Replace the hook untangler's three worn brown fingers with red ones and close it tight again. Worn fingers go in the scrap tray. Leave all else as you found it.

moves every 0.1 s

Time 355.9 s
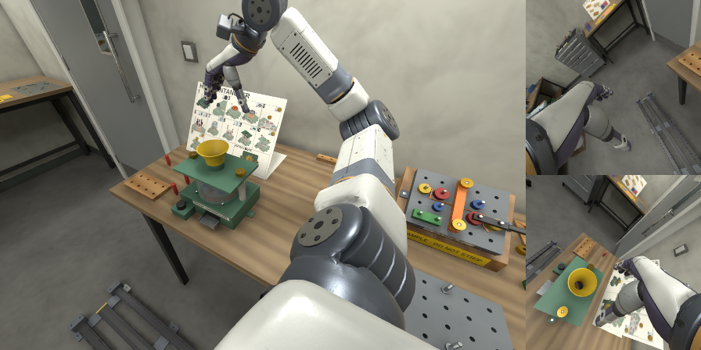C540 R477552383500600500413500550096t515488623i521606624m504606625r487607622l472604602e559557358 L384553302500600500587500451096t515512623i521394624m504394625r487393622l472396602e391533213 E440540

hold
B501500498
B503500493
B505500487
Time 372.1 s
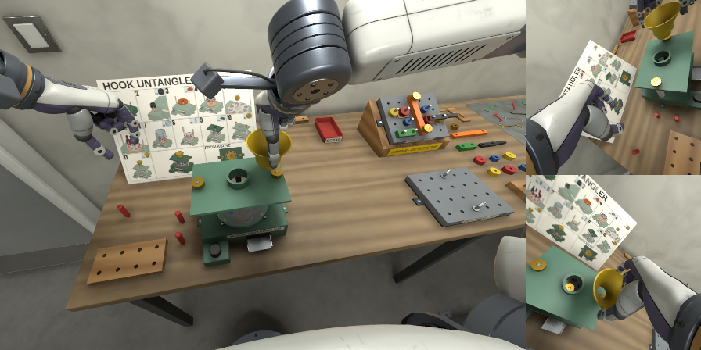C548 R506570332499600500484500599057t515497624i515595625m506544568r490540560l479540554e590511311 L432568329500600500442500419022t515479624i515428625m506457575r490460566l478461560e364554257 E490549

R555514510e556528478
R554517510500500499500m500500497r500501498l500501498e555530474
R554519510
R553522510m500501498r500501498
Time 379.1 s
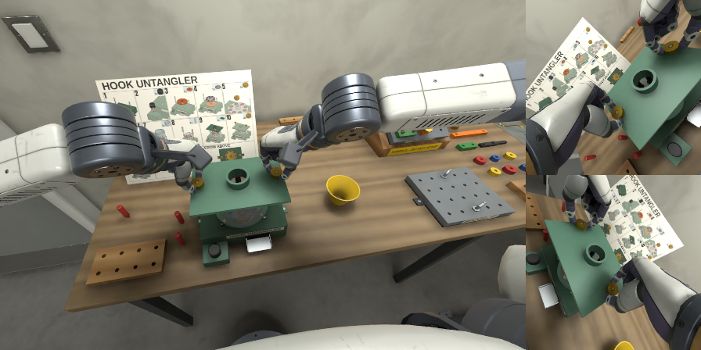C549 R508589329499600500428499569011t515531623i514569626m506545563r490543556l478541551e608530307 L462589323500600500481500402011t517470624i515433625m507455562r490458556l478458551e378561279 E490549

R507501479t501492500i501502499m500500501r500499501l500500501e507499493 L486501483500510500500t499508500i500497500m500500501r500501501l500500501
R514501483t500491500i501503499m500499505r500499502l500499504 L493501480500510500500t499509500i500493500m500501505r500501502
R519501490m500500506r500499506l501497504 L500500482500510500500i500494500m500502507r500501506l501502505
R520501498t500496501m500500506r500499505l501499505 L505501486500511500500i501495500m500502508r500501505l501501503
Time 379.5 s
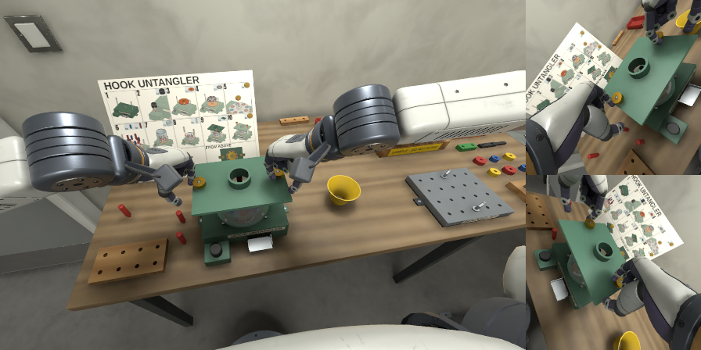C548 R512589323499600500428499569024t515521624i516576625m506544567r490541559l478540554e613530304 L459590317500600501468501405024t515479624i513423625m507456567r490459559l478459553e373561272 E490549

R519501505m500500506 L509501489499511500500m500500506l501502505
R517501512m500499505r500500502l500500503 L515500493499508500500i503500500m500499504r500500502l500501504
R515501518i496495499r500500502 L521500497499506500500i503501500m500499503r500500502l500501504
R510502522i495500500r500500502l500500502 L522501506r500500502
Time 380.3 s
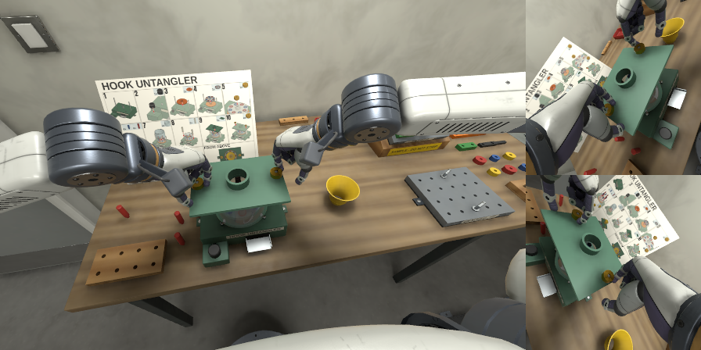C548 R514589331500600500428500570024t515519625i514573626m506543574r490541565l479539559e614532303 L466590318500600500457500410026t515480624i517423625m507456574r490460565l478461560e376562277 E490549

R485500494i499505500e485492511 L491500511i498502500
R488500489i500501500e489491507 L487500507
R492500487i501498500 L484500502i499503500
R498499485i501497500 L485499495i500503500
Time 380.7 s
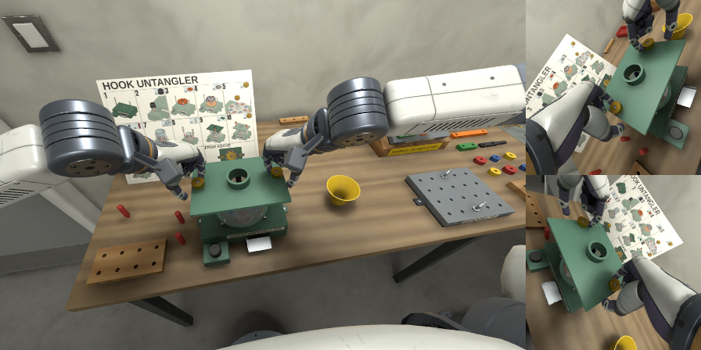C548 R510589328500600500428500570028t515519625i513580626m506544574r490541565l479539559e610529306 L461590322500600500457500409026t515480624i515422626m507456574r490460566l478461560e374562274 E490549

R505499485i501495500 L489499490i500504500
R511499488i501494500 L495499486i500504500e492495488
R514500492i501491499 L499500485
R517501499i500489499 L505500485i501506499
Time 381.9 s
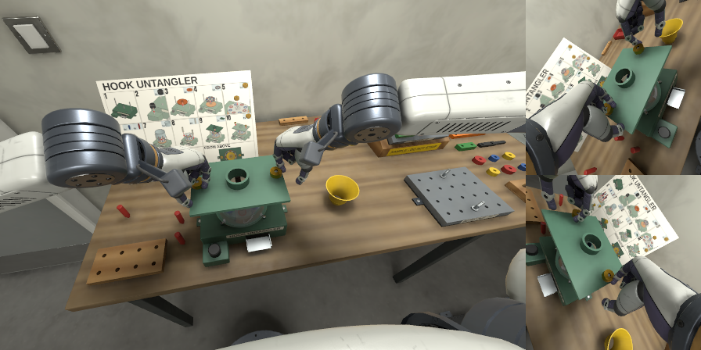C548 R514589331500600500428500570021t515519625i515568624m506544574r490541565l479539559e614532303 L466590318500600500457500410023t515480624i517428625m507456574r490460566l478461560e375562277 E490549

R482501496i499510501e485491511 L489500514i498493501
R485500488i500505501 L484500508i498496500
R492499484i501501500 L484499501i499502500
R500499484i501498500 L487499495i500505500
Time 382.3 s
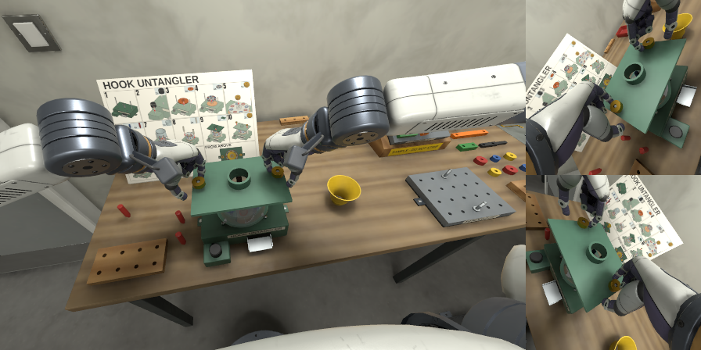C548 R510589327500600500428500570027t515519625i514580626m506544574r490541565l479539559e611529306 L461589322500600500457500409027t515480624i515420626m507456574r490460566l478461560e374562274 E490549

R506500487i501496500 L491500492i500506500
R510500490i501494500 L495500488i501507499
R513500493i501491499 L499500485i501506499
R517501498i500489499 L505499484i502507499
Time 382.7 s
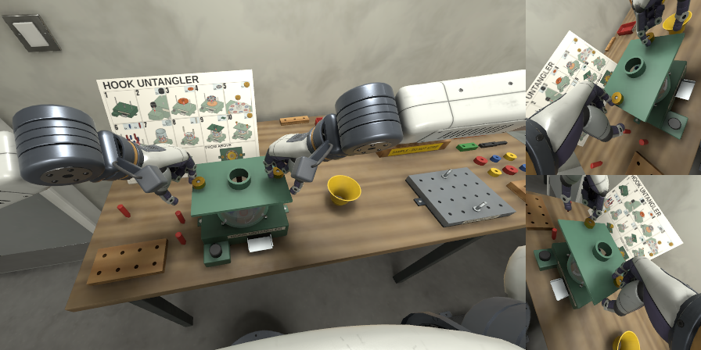C548 R512589323500600500428500569028t515519625i517582626m506544574r490541565l479539559e614530303 L458589318500600500458500409026t515481624i514423625m507456574r490460566l478461560e372561269 E490549

R519501504i499488499 L511499486
R517501512i497490499 L518500491i502505500
R513501518i497494499 L520501499
R504502520i498501500 L517502506i501498501
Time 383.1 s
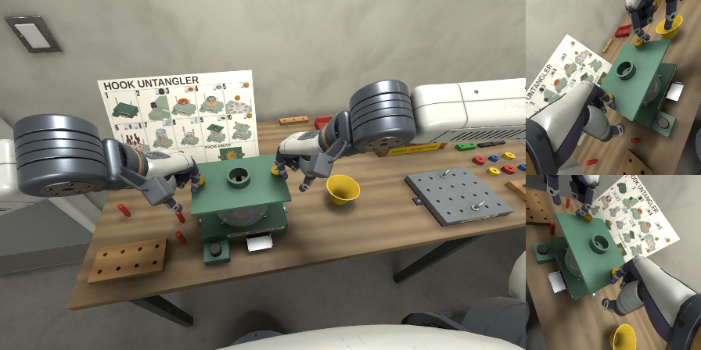C548 R517589326500600500428499569020t515519625i516566624m506544574r490541565l479539559e617533301 L462589314500600500458500409021t515481624i516432624m507456574r490460566l478461560e373562273 E490549

R496501517i498504501 L511501511i500495501e510497515
R489500512i498506501 L506500514i499494501
R485500507i498509501 L501500516i499492501
R482500502i498511501e484490513 L495500516i499491501
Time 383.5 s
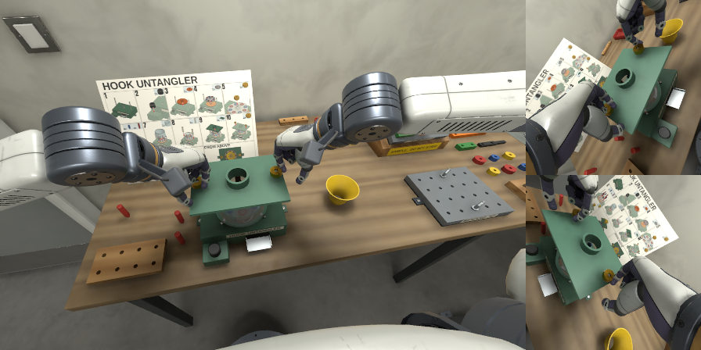C548 R514589331500600500429500570020t515519625i515566624m506544574r490541565l479539559e614532303 L466589318500600500457500410022t515480624i516430625m507456574r490460566l478461560e375561277 E490549

R481500495i499512501 L488500514i498492500
R483500488i500507500 L483500508i498495500
R490499484 L483500500i499500500
R499499484i501499500 L487499495i500503500
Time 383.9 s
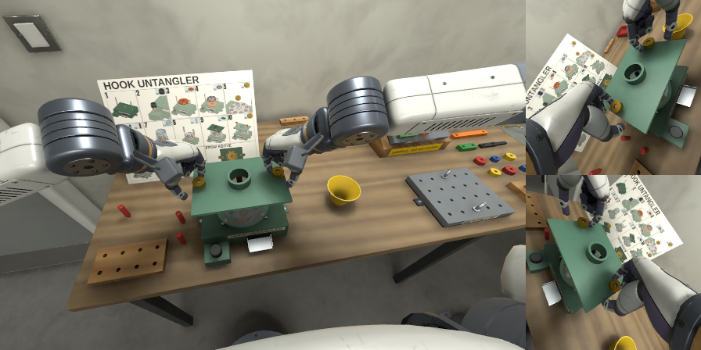C548 R510589327500600500428500570027t515519625i514579625m506544574r490541565l479539559e611529306 L461589322500600500457500409027t515480624i514421626m507456574r490460566l478461560e374561274 E490549

R506500486i501497500 L491499491i500504500
R511501490i501496500 L495500487i501506500
R514500493i500492500 L498500485i501506500
R517500498i500490500 L505500484i502507499
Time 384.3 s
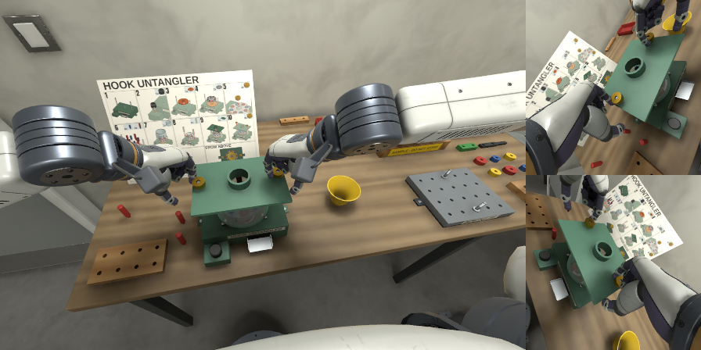C548 R512589323499600500428499569029t515519625i516582626m506544574r490541565l479539559e614530303 L458589318500600500458500409027t515481624i514421626m507456574r490460566l478461560e371561269 E490549

R518500504i499488500 L512500486i502508499
R517501512i498489499 L518500492
R514501519i496493499 L519500500
R505502520 L517501507i501498501
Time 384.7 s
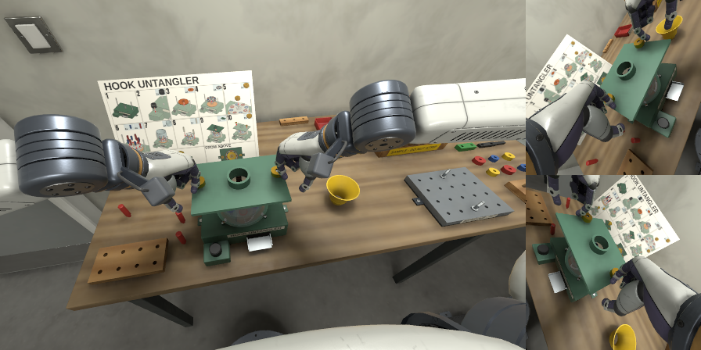C548 R517589326500600500428499569021t515519625i516566625m506544574r490541565l479539559e617533301 L462589314500600500458500409021t515481624i515432624m507456574r490460566l478461560e373561273 E490549

R496502517i498504500 L512501511i501495501
R489501512i499505500 L506501514i500493501
R485500507i498509501e485492512 L501501516i499492501
R482500502i498512502e484489512 L495501516i498491501
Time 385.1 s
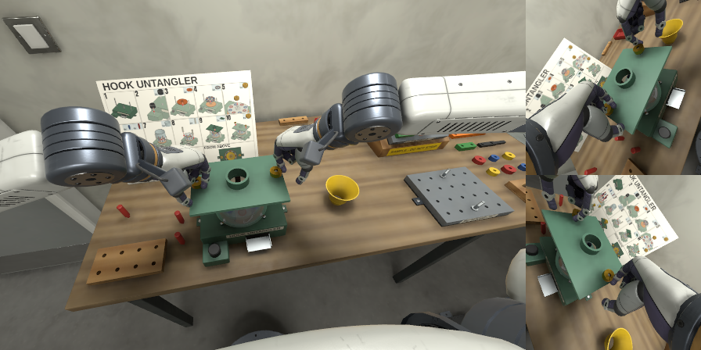C548 R514589331500600500429500570020t515519625i515566624m506544574r490541565l479539559e614532303 L465589318500600500457500410022t515480624i517430625m507456574r490460566l478461560e375562277 E490549

R481500495i499512501e485491511 L489500514i498492501
R483500488i500507500 L483500508
R490499484 L483499501i499499500
R499499484i501499500 L487499495i500503499
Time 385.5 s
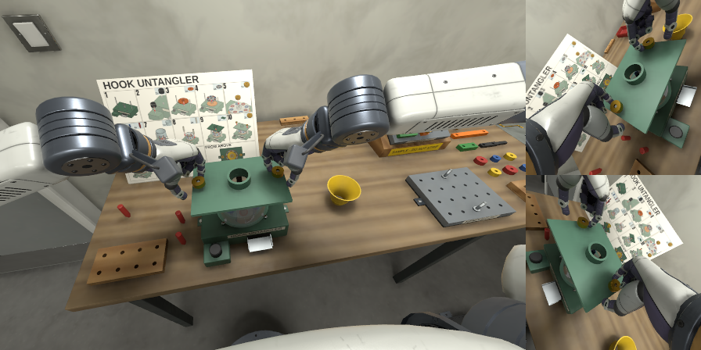C548 R510589327500600500428500570027t515519625i514579625m506544574r490541565l479539559e611529306 L461589321500600500457500409027t515480624i515421626m507456574r490460566l478461560e374562274 E490549

R506499486 L491499491i500504499
R511500490i501496500 L494500488i501506499
R513500493i500493500 L498500485i501507500
R516500498i500489500 L505500484i501507500
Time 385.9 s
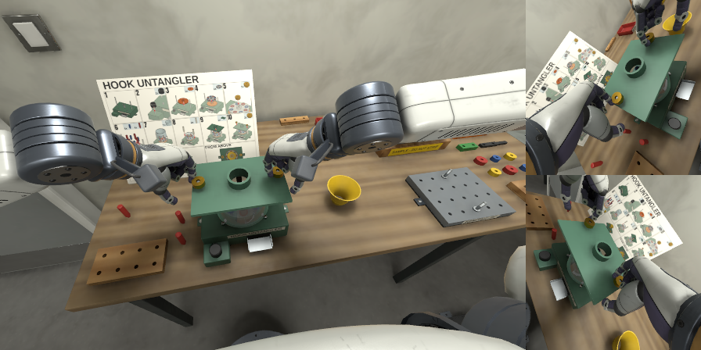C548 R512588323500600500428500569029t515519625i516584626m506544574r490541565l479539559e614530303 L458589318500600500458500409026t515481624i514422625m507456574r490460566l478461560e372561269 E490549

R518501504i499488499 L512500486i502507500
R518501512i498488499 L518500492i502506500e507497512
R515502518i496489498 L520501499
R507502521i496498500 L518501506i501499500
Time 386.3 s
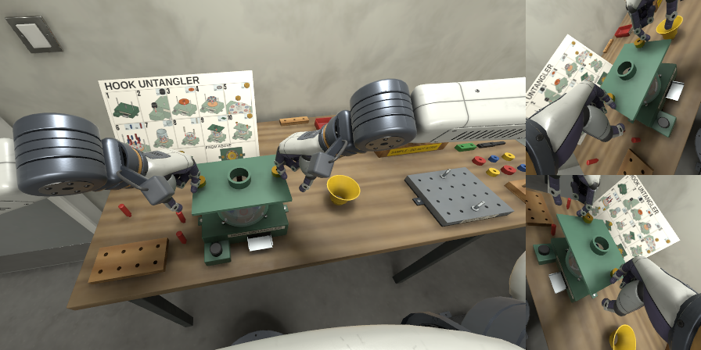C548 R517588326500600500427499569021t515519625i517567624m506544574r490541565l479539559e617532301 L462589314500600500458501409022t515481624i516431625m507456574r490460566l478461560e373561273 E490549

R497502518i497503500 L512501511i500497500
R488500513i498505501 L505501514i500494501
R484499507i498507501 L501500515i499494501
R483500501i498509501 L495500515i499493501
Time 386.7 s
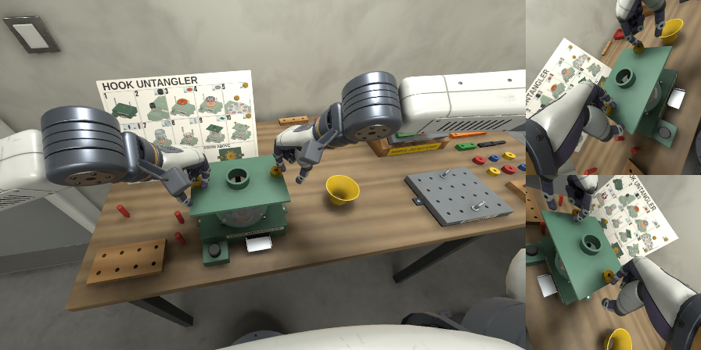C548 R514589331500600500428500570021t515519625i515567625m506544574r490541565l479539559e614532303 L466589318500600500457500410022t515480624i517430625m507456574r490460566l478461560e376561277 E490549

R483500496i498508501e486491510 L490500514i498493501
Ri499504500 Li498495500
L494500501
Ri501499500 L499499499i500501499
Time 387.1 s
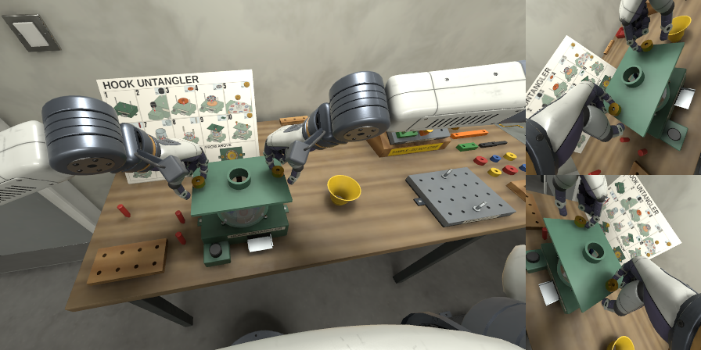C548 R511588330500600500428500570026t515519625i513577626m506544574r490541565l479539559e612529305 L464589321500600500457500409026t515480624i515421626m507456574r490460566l478461560e376561276 E490549

Ri501498500 Li500504500
Li500505500
R499501500i501496499 Li500505500
R499500498i501495499 L498500499
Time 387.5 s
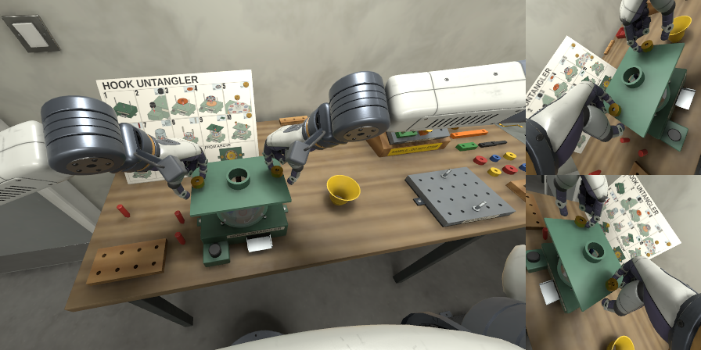C548 R510588330500600500428500570026t515519625i514577626m506544574r490541565l479539559e611529305 L464589322500600500458500409026t515481624i515423626m507456574r490460566l478461560e375561276 E490549

R498500493 L494501499i501505499
R497499488i501495500 L488501498
R499499484 L485501494
R503499484i501492500 L486500489i500506499
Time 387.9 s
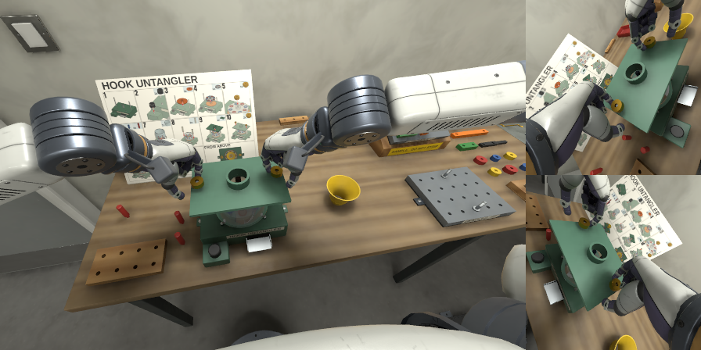C549 R510588326500600500428500570027t515519625i515580626m506544574r490541565l479539559e610529305 L460589321500600500458500409026t515481624i515423625m507456574r490460566l478461560e373561272 E490549

R510500486i501490499 L493499484i500507500
R515500491i500489499 L499499483i501507500
R518500498i500490499 L506500484i501506500
R517500506i499494499 L511500488i501502500
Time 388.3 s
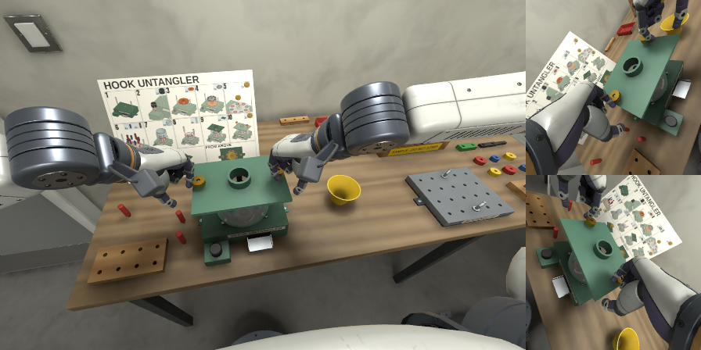C548 R514588323500600500428500569022t515519625i516570625m506544574r490541565l479539559e615530302 L458589316500600500458501409023t515481624i515429625m507456574r490460566l478461560e371561269 E490549

R514501512 L515501493i501500500
R509501516i498502500 L516501499i501497500
R502501516i499504501 L516501505i500495500
R496501515i498507501 L513501510i500493501e511497516
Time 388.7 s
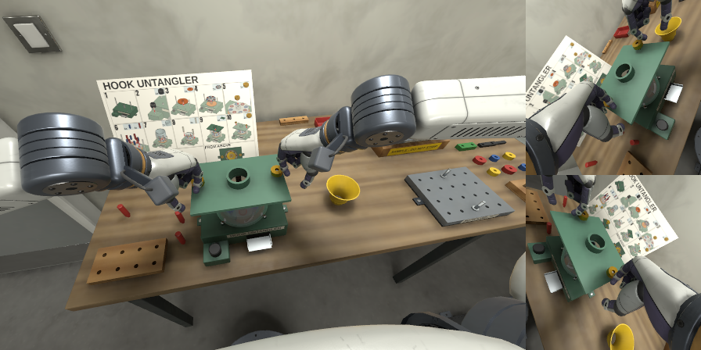C548 R517588328500600500428500569020t515519625i516565624m506544574r490541565l479539559e617533300 L463589314500600500458500409021t515480624i516433624m507456574r490460566l478461560e374561274 E490549

R489501513i499509502 L508501514i500491501
R485501509i499512502 L501501517i499491501
R482501502i499513502e485490512 L494501517i499491501
R482501495i500509500 L488500514i498493501
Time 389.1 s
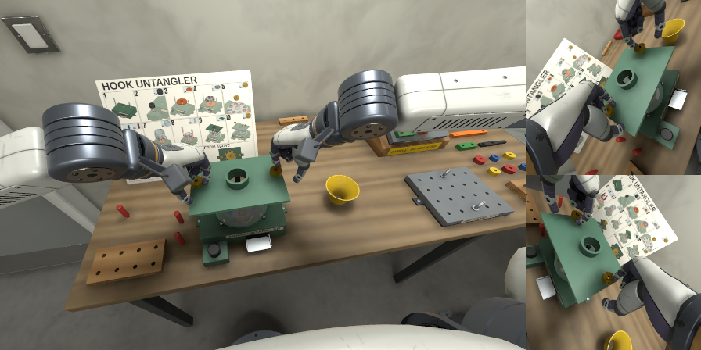C548 R513589331500600500428500570025t515519625i514577626m506544574r490541565l479539559e612531304 L465589319500600500457500410025t515480624i516424625m507456574r490460566l478461560e375561277 E490549

R486500489 L484500507
R492499486 L484499501
R500499485i501497500 L487499496i499503500
R505500487i501495500 L490500491i500505499
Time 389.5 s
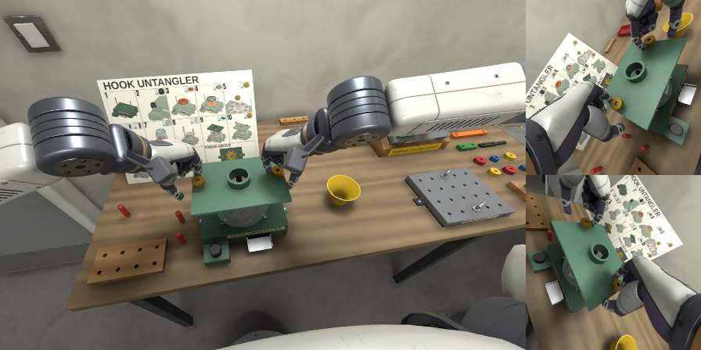C548 R510588326500600500428500569027t515519625i515580625m506544574r490541565l479539559e610529306 L460589321500600500458500409027t515480624i514420626m507456574r490460566l478461560e373561272 E490549

R510500489i501494500 L494500487i500505499
R514500493i500492500 L499500485i501507499
R517500499 L505499485i502506500
R518501506i498495499 L512500488i502506500
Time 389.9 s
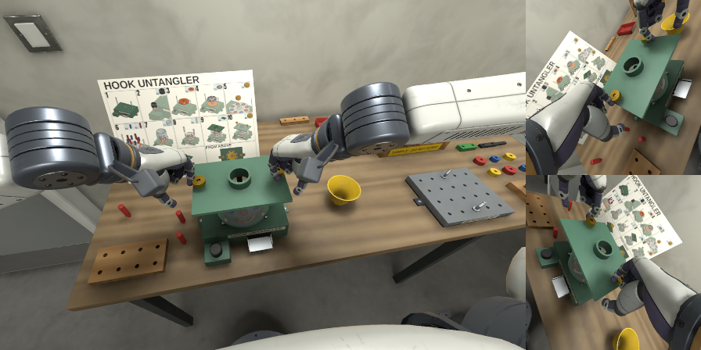C548 R514588323500600500428500569023t515519625i517571625m506544574r490541565l479539559e616531302 L458589316500600500458500409025t515481624i514424625m507456574r490460566l478461560e371561269 E490549

R514501512i498500500 L517500492i502504500
R509501516i498503500 L518501498
R502501517i498505501 L516501505i501497501
R495501516i499507501 L513501511i500495501
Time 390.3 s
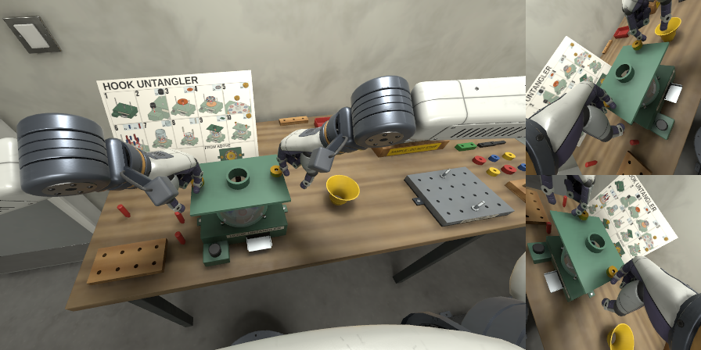C548 R517588328500600500428500570021t515519625i515567625m506544574r490541565l479539559e617533300 L463589314500600500458500409021t515481624i516432625m507456574r490460566l478461560e373561274 E490549

R489501513i499509501 L507501515i500493501
R485501508i500508500e485491512 L501501517i499492501
R483500501i500506500 L495501516i499491501
R484500497500501500500t500506500i501495500 L489500514i498491501
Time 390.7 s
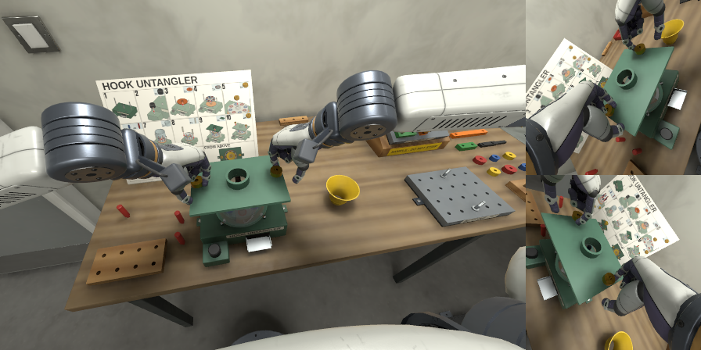C548 R512588330500600500428500570026t515519625i514578625m506544574r490541565l479539559e612530304 L465589319500600500457500410025t515480624i517425626m507456574r490460566l478461560e376561277 E490549

R487500500500505500500i501499500 L484500509i498496500
R490500504500510500500t499506500 L484500503i498501499
R494499505500512500500t500505500 L487500496i499503499
R496499504500512500500t499505500 L489500491i500504499
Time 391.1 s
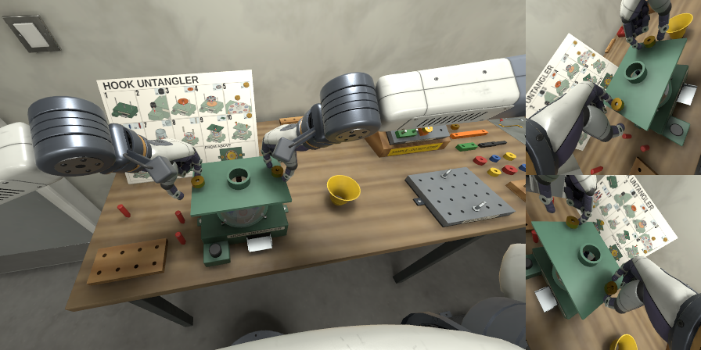C548 R509588331500600500436500577019t515526625i515577625m506544574r490541565l479539559e607528308 L460589321500600500458500409027t515481624i514421625m507456574r490460566l478461560e373561272 E490549

Rt500505500 L494500487
Rt500500499i500499500 L499500485i501505500
Rt501505498i501494499m500500499 L505500485i501505500
Rt501511497i501489499m500500497r500500498l500500498 L510500488
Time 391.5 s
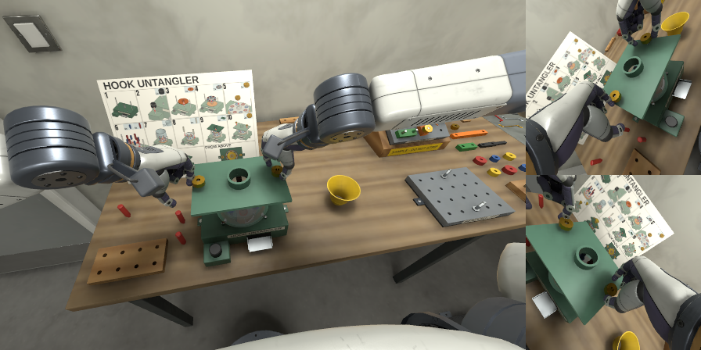C548 R508588332500600500441500581017t515527624i515576625m506544574r490541565l479539559e606527309 L458588316500600500458500409024t515481624i514426625m507456574r490460566l478461560e371561269 E490549

Rt502516495i502485497r500500497 L516500492i502502501e507495512
Rt501515496m500500497r500500497l501500497 L517500499i501499501e509497516
Rt501516496i501491498m500500497r500500497 L515501505i501497501
Rt501515496m500500497r500500497l501501498 L512501510i500496500
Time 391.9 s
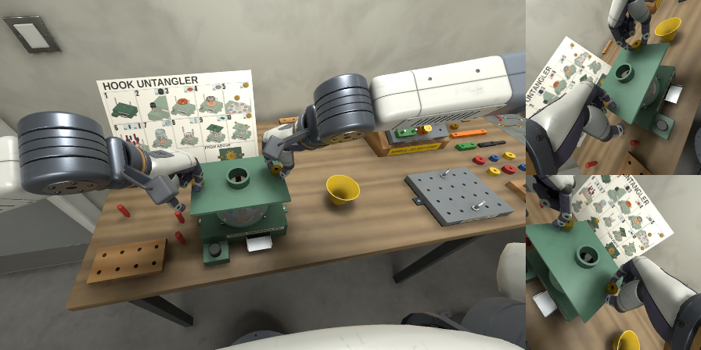C548 R508588332500600500441500581009t516531624i516567624m506544570r490540562l479539556e605527309 L464588314500600500457500409022t515480624i516430625m507456574r490460566l478461560e374560274 E490549

Rm500500497l500500498 L507501514i500494500
Rm500500497r500500497l500500498 L501501516i499495500
Rm500500497l500500498 L494500516i499495500
Rm500500497r500501497l500501498 L489500513i498498500
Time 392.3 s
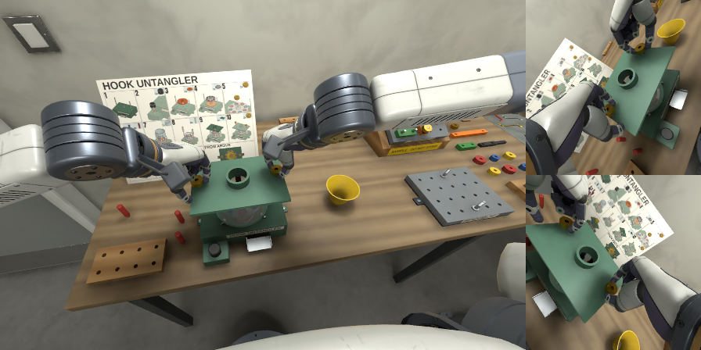C548 R508588332500600500441500581009t516531624i516567624m507544566r490540559l479539554e605527309 L465588319500600500457500410026t515480624i516422626m507456574r490460566l478461560e376561277 E490549

L486500508i498501500
Rm500501498l500501498 L485501503i499504500
Rm500501498r499501499 L485501496i500506500
L488500491
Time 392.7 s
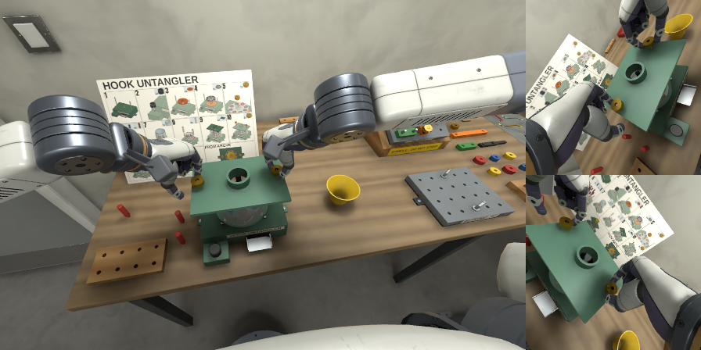C548 R508588331500600500441500581010t516531624i516567624m507545564r490541557l478541552e606527309 L460588321500600500458500409026t515481624i514421626m507456574r490460566l478461560e373561272 E490549

L493500487i501506500
Rt500515495r500501499l500501499 L498500486i502506500
L505501486i502507500
L511501487
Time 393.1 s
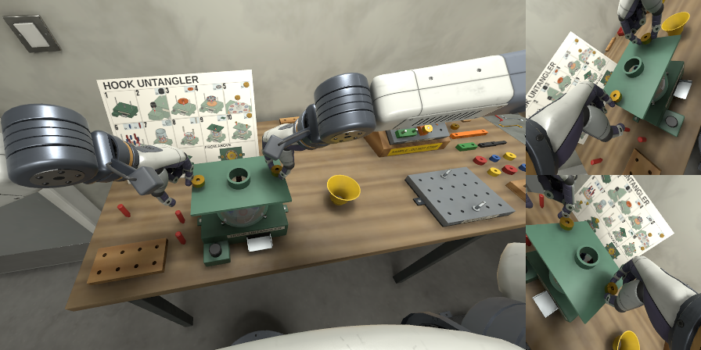C548 R508588332500600500441500581010t515531624i516567624m507545563r490542556l478542551e606527309 L458588316500600500458500409023t515481624i514428625m507456574r490460566l478461560e371561269 E490549

Rt501516495r500501500 L516501492
L516500499i501498500
L514500505i501496500
L511500510i500495500
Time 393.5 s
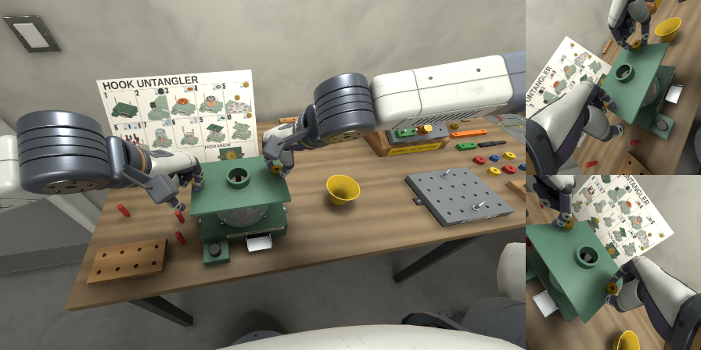C548 R508588332500600500441500581010t515531624i516567624m507545563r490543556l478542550e606527309 L464588314500600500458500409022t515480624i516431625m507456574r490460566l478461560e374561274 E490549

L507501514i499494500
L502501516
L495501516i499495500
L491501514500501500500t500495500i499502500
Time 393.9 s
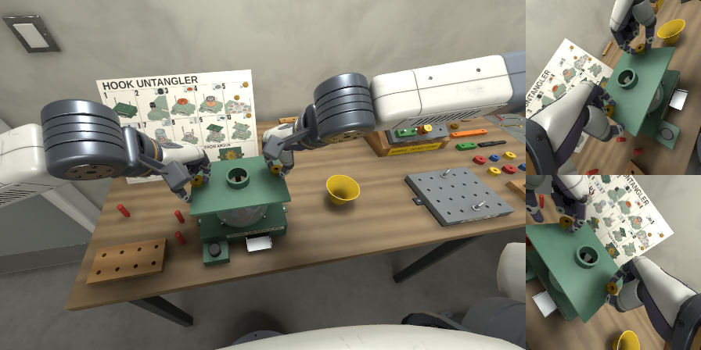C548 R508588332500600500441500581010t516531624i516567624m507545563r490543556l478542550e605527309 L465588320500600500457500410025t515480624i516423625m507456574r490460566l478461560e376561277 E490549

L494500512500505500500i499499500e497498496
L499500510500509500500e497498497
L501500508500512500500t500497500
L502500506500511500500t500497500
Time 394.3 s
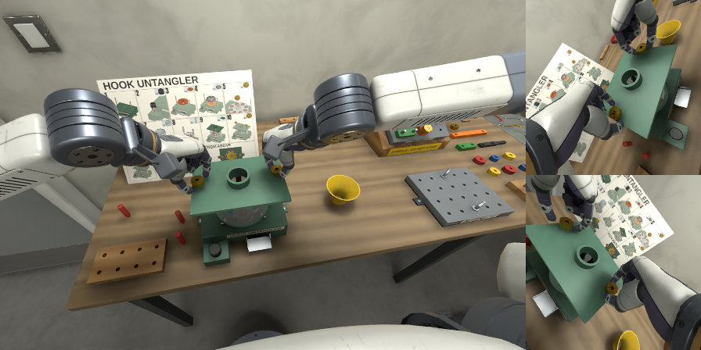C548 R508588332500600500441500581010t516531624i516567624m507545563r490543556l478542550e606527309 L464588323500600500448500415021t515475624i515423625m507456574r490460566l478461560e375561276 E490549

L501500504500507500500
Lt500497500
hold
Lt499497500
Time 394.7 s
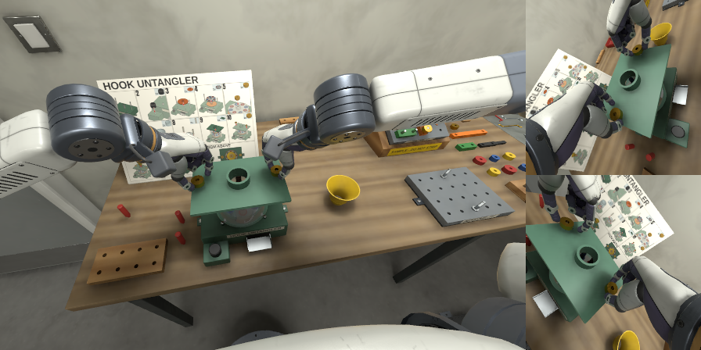C548 R508588332500600500441500581010t515531624i516567624m507545563r490543556l478542550e606527309 L465588324500600500443500418018t516472624i515423625m507456574r490460566l478461560e375561276 E490549

Lt499500500i500502500
Lt500495498i501508499m500500498r500500499l501500499
Lt501489497i501513498m500500497r500500497l501500497
L500501502t501487496i501514497m500500497
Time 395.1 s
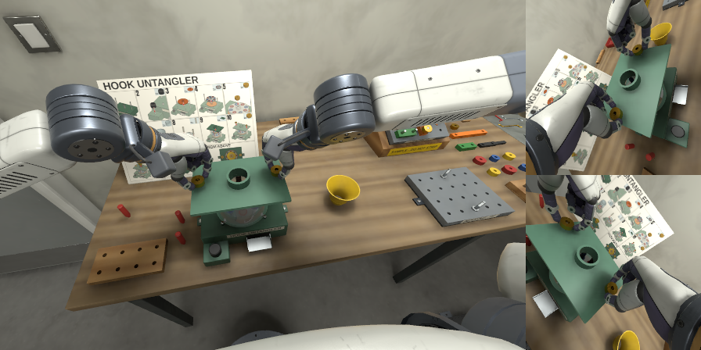C548 R508588332500600500441500581010t515531624i516567624m507545563r490543556l478542550e606527309 L465588324500600500443500418011t515470623i516432624m507456572r490460564l479461558e375561276 E490549

L500501502t501488497m500500497r500500497l501500497
Lt501486496i501509498m500500497r500500497l501499497
L500501502m500500497
Lt501485496m500500497r500500497l500500498
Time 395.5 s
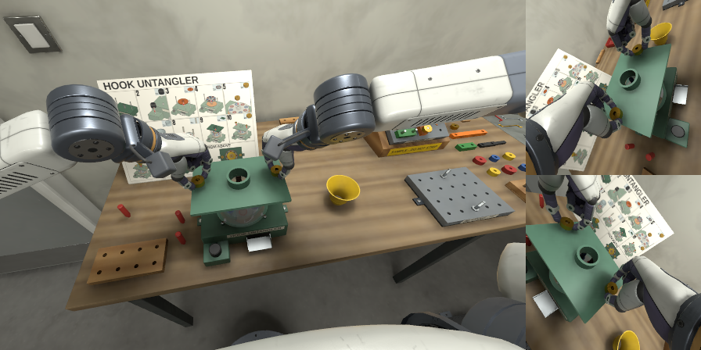C548 R508588332500600500441500581010t515531624i516567624m507545563r490543556l478542550e606527310 L465588324500600500443500418010t515470623i516433624m507456568r490460560l479460554e375561276 E490549

Lm500500497l500500498
R500500503500496500500 L500500502500496500500m500500497r500499497l500500498
R500499503500488500500 L500500502500488500500m500500497l500499498
R500498503500482500500 L501499502500482500500
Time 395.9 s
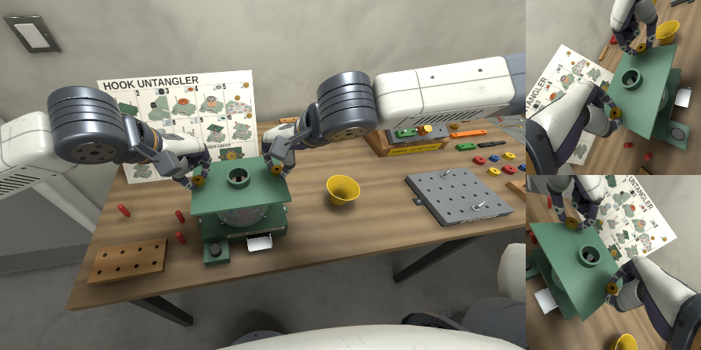C548 R508588332500600500433500575010t515531624i516567624m507545563r490543556l478542550e607528309 L465588324500600500451500413009t515469624i516433624m507456564r490459557l479460552e376561277 E490549

R500498502500480500500 L501498502500479500500i501509498m500499498r499499499l500499499
R499498502500479501500e508504494 L500498502500479500500
R499497502500479501500 L500497502501479500500
R500489502500484500500 L497491503501484500500r500499499l500499499
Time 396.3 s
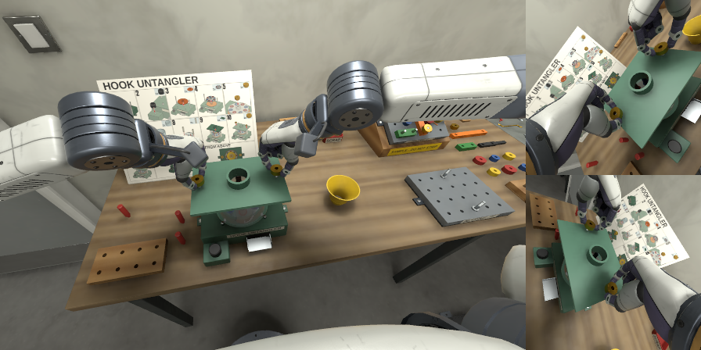C548 R508587332500600500416500554009t515531624i516567624m507545563r490543556l478542550e610530307 L465587324500600500477500403010t515469624i516433624m507455563r490458557l478459551e379560281 E490549

R501477502 L491483504500490500500
R509480503500498500500 L478491506500494500500
R523496505500501500500t502512496i501489497 L464510507500495500500t502485496i501511498r500499500
R532518506500502500500 L457528506500494500500
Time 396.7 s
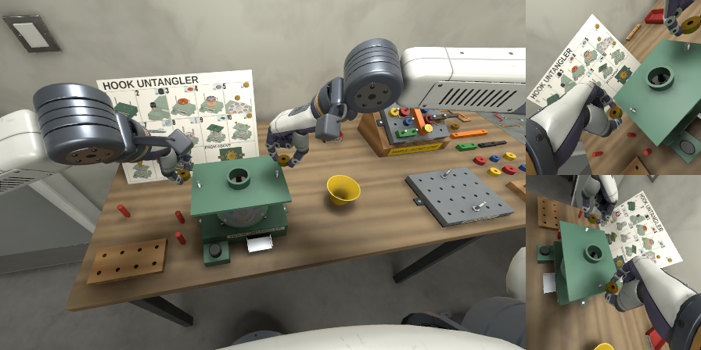C548 R514583333500600500414500551009t515533623i516569625m507545563r490543556l478542550e614530303 L455587326500600500486500401009t515467623i515431625m507455563r490457556l478458551e376559277 E490549

R533535506500502500500e524523480 L456534507500494500500e475513457
R528545506500502500500e520523484 L457538508500494500500t502488496i502514496
R524551505e514522488 L457540508500494500500
R518553504500502500500 L460542507500494500500
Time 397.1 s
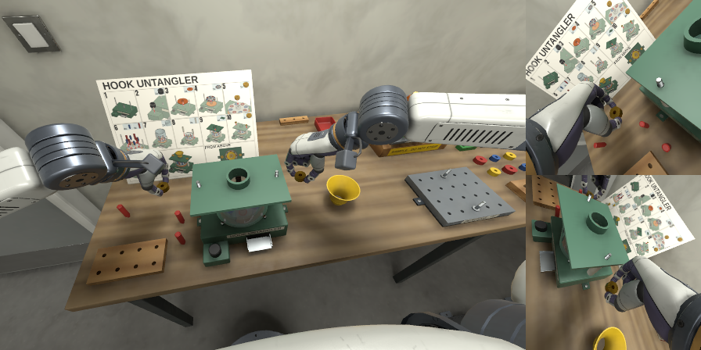C548 R525600335500600500415500553009t516533623i516569625m507545563r490543556l478542550e622539296 L438602329500600500494500400009t515467624i516431625m507455563r490457556l478458551e367564261 E490549

R513553503 L463544506500494500500
R509553502500502500500 L469546505500494500500
R505550501500502500500 L476547504501494501500
R503542500 L485542503501495501500
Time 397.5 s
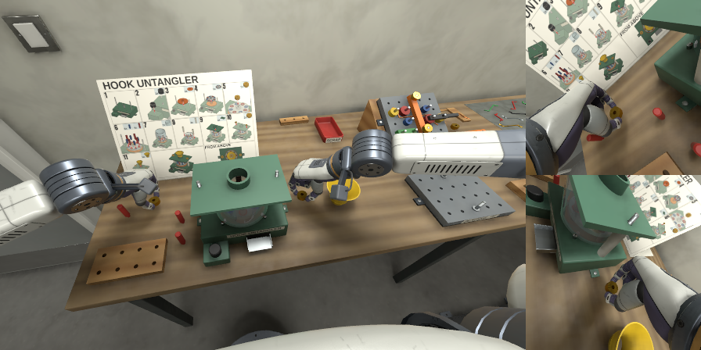C548 R528621336500600499417500556009t516533623i516569625m507545563r490543556l478542550e623547296 L426621331500600500502500400009t515467624i516432625m507455563r490457556l478458551e364569251 E490549

R501529500t500511497e496509506 L494531501i501512497
R500517500t500505499i500495499e496504505 L499518500500499500500t501494499i501506499
R500509500t500499500i500501500e498501503 L501509500t500501500i500499500
Rt500498500i500503500 Lt500502500i500498500
